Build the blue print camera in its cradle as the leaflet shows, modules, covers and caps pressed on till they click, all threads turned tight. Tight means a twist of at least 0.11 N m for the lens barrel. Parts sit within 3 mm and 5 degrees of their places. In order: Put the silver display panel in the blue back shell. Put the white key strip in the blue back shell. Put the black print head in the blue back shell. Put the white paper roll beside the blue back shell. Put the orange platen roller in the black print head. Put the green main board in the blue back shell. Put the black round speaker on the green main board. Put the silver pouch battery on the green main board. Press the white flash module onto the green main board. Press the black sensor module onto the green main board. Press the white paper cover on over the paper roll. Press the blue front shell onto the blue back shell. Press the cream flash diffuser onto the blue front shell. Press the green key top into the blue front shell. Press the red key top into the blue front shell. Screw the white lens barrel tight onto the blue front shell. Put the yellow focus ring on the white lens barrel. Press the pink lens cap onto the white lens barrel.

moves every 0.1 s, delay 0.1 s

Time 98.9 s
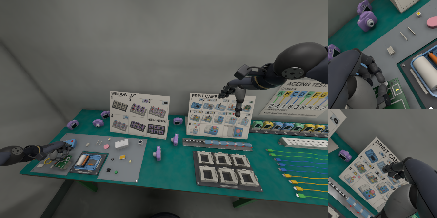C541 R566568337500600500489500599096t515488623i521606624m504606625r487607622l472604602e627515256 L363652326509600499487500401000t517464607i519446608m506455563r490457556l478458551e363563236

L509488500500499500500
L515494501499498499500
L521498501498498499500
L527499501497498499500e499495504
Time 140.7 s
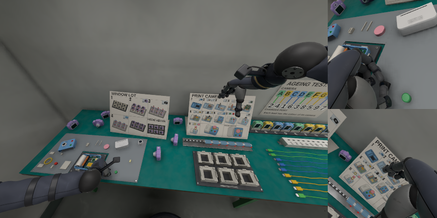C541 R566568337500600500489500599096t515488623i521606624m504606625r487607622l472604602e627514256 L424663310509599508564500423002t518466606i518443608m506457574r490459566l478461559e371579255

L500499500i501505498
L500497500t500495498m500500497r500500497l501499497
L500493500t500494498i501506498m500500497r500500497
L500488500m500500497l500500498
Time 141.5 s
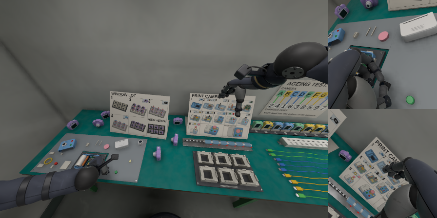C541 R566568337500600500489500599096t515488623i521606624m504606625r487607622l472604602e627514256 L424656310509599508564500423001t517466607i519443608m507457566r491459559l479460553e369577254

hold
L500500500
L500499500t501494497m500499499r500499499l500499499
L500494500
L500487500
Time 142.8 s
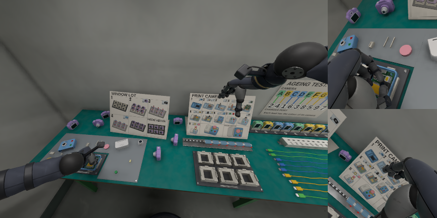C541 R566568337500600500489500599096t515488623i521606624m504606625r487607622l472604602e627515256 L406649319509599507567500426002t518466607i519443608m507455562r490457556l478458551e365568245

L486513507t501494497i501506496
L495512503
L499508500500500500500
hold
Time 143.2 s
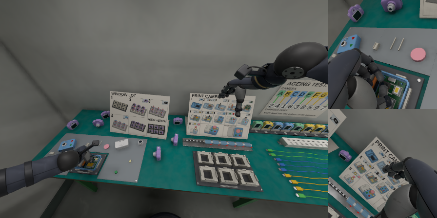C541 R566568337500600500489500599096t515488623i521606624m504606625r487607622l472604602e627515256 L399654323509599508568500427002t518466607i518443608m507455562r490457556l478458551e365569245

hold
hold
L500503501500503500500
L500507501500505500500
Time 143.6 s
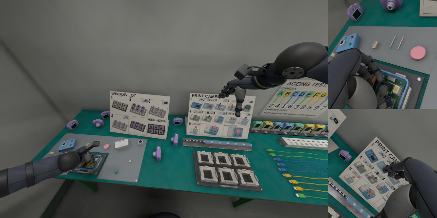C541 R566568337500600500489500599096t515488623i521606624m504606625r487607622l472604602e627515256 L398655323509599508568500427002t518466607i518443608m507455562r490457556l478458551e365569245

L500507501500504500500e500498502
L500506501
L500506500
L500508499
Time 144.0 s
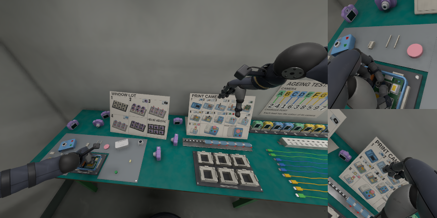C541 R566568337500600500489500599096t515488623i521606624m504606625r487607622l472604602e627515256 L398658323509599508564500423002t518466606i519443608m507455562r490457556l478458551e366569246

L500510499t500493497i501507497
L500512499t501492497i502508497
L500512499t501491497i502510496
Lt501489496i502511496
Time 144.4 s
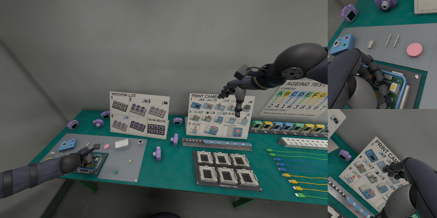C541 R566568337500600500489500599096t515488623i521606624m504606625r487607622l472604602e626515257 L398659324509599509564501423002t518466605i519443607m507455562r490457556l478458551e365570247

Lt500488495i501512495
L501511500
R499500502
L500506500
L500502500t501491496i502510496
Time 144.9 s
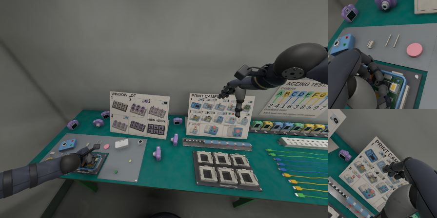C541 R566568337500600500489500599096t515488623i521606624m504606625r487607622l472604602e626515257 L398659324509599509564501424002t518466606i518443607m507455562r490457556l478458551e365570247

L500501500t500497499i500503499
L501500500t500501499i500499499
Lt500503500i500497499
R499500501 L500500499
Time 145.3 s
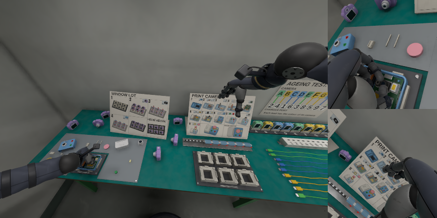C541 R566568337500600500489500599096t515488623i521606624m504606625r487607622l472604602e627515256 L398658323509599508564500424003t518466606i518442607m507455562r490457556l478458551e366570246

L499500499t500501500i499497500m500500501r500500501
Li499497501m500501505r500502503l500501504
L500496500m500501506r500502506l500501503
L500490500t500500501m500500506r500500504l501502506
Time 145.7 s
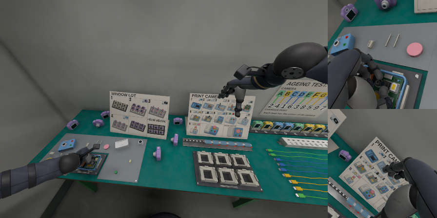C541 R566568337500600500489500599096t515488623i521606624m504606625r487607622l472604602e627514256 L398658323509599508564500423006t518468606i518439607m507456565r490458558l478459553e366570246

L500483500m500500506r500500503
L500478500t499505501i499495500m500500505r500500502l500500503
L501481500500499500500t499512501i499487500m500500502r500500502l500500502
L504488502500497500500t497516505i497480507m500500502r500500502l500500502
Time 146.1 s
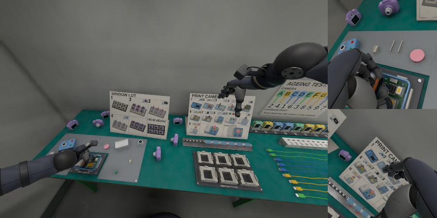C541 R566568337500600500489500599096t515488623i521606624m504606625r487607622l472604602e627514256 L398650323509599508565500424010t517471607i518435608m507456572r490459563l478460558e365567243

L510493507500490500500t498518513i498476517r500500502
R501500500 L518496514500483500500t499524516i499474516
L527499521500474500500t502522512i500483509r500501501e519514552
L535500526500466500500r500501501
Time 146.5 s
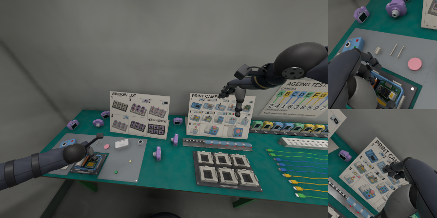C541 R566568337500600500489500599096t515488623i521606624m504606625r487607622l472604602e627515256 L404648327508599510578500438052t515496622i515403625m507456574r490459565l478461559e367569250

L540500529500461501500t499506501i500499500r500501501
L543500530499459500500t498502500
L542500529499460500500e557521557
L537501526500464501500e556516546
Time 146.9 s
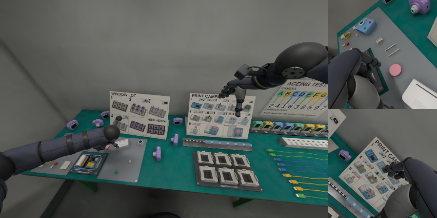C541 R566568337500600500489500599096t515488623i521606624m504606625r487607622l472604602e627515255 L421647340502599512600499493063t515506625i515400625m507456574r490460566l478461559e384579278

L529503520500473501500
L520506513500481500500
L510508507500489500500
L503509502500496500500
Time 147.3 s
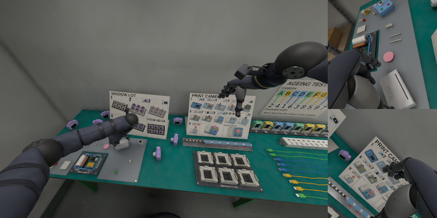C541 R566568337500600500489500599096t515488623i521606624m504606625r487607622l472604602e626514255 L432649348496599512595500530064t515507624i515400625m507456574r490460566l478461559e404585293

L501505501
hold
L500500500
hold
hold
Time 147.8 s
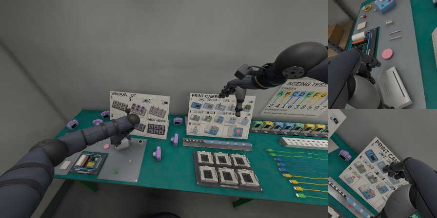C541 R566568337500600500489500599096t515488623i521606624m504606625r487607622l472604602e627515256 L433651348496599511595500532064t515507624i515400625m507456574r490460566l478461559e407586294

L499503500
L499507500
L499513499
L500516499
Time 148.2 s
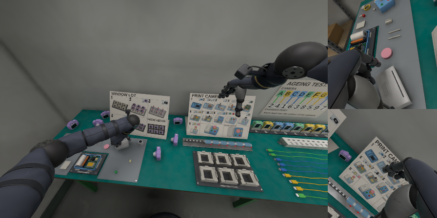C541 R566568337500600500489500599096t515488623i521606624m504606625r487607622l472604602e627515256 L433653348496599512595500532064t515507624i515400625m507456574r490460566l478461559e407587294

L500514500
L500510500
R499500500 L500505500
hold
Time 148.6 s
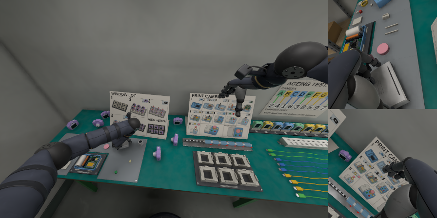C541 R566568337500600500489500599096t515488623i521606624m504606625r487607622l472604602e627515256 L433659348496599511595500532064t515507624i515400625m507456574r490460566l478461559e409590293

R500500500 L500500500
Lt500496500i500505500
Lt500495500
Lt500495500i500505500
Lt500496500i500504500
Lt500495500i500505500
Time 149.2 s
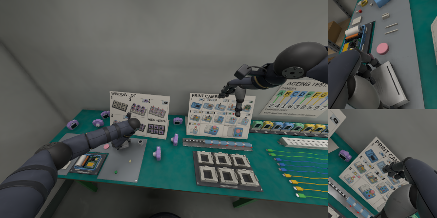C541 R566568337500600500489500599096t515488623i521606624m504606625r487607622l472604602e627514256 L433659348496599512595500532056t515501624i515405625m507456574r490460566l478461559e409590293

Lt500499500i500501500
Lt500490501i500510501m500500499r500500499l500500499
Lt501479501i501520501m500500497r500500497l501500497
R500500499 Lt501472500i502528500
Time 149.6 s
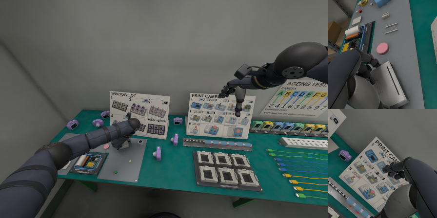C541 R566568337500600500489500599096t515488623i521606624m504606625r487607622l472604602e627514256 L433659348496599511595500532054t515500624i515407625m507456573r490460565l478461559e409590293

L500498500m500500497r500500497
L500496500t501472499i502527499m500500497r500500497l501500498
L500492500m500500497l500500498
L500488500m500500497r500500497l500500498
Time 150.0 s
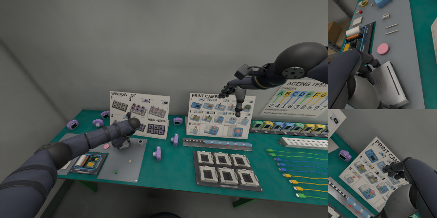C541 R566568337500600500489500599096t515488623i521606624m504606625r487607622l472604602e627515256 L433658348496599511595500532052t515499625i516408626m507456569r490460561l479461556e409590293

L500485500m500500497r500500497l500500498e496491502
L500485500e495490501
R500500500 L500490500m500500497r500499498l500499498
hold
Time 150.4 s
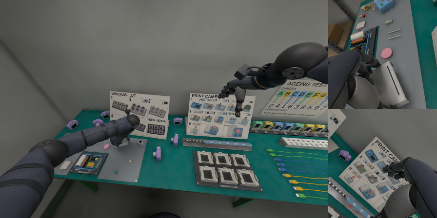C541 R566568337500600500489500599096t515488623i521606624m504606625r487607622l472604602e627515256 L433652348496599512595500532052t515499625i516408626m507456566r491460558l479460553e407587294

hold
Lt502472499m500499498r499499499l500499499
L499499500
L499493500
L499487499500501500500r500499499l500499499
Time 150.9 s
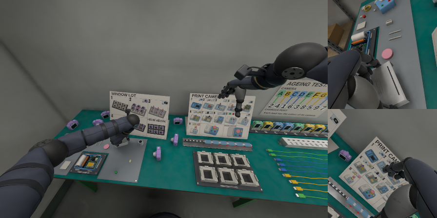C541 R566568337500600500489500599096t515488623i521606624m504606625r487607622l472604602e627515256 L433652348496599511595500532052t515499625i516408626m507455563r490459557l478459552e407586294

L496485497500505500500
L491487495500510499500
L481493490500520500500
L472498486500530500500
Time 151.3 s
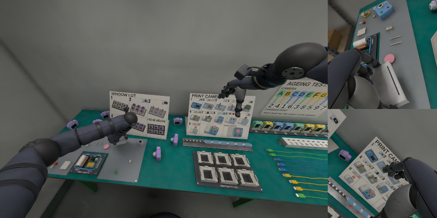C541 R566568337500600500489500599096t515488623i521606624m504606625r487607622l472604602e627515256 L431646347497599512597500524053t515499625i516408626m507455562r490458556l478458551e402583292

L463500481500539500500e446479459
L459500477500545500500e441472445
L457500475500548499500
L457500476500549499500
